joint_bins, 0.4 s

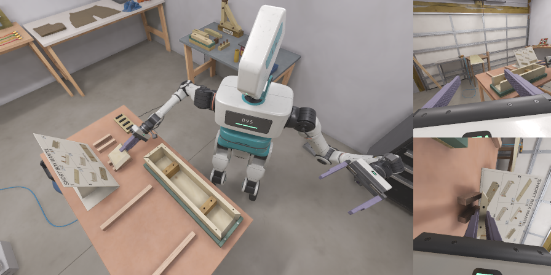R joints 122 147 -132 115 -160 18 -50, 322 -662 75, 80 -48 -37, 31 -20 93, 17. L joints -7 37 64 119 -60 90 -35, 352 373 341, 67 -74 -7, -74 -68 1, 128. Torso joints 361. Base. Camera 725 22 1015, -55 -21 -81, -32 95 -2

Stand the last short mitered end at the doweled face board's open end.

112 117 147 144 148 150 138 0 128 128 128 128 128 128 128 255 128 128 128 128
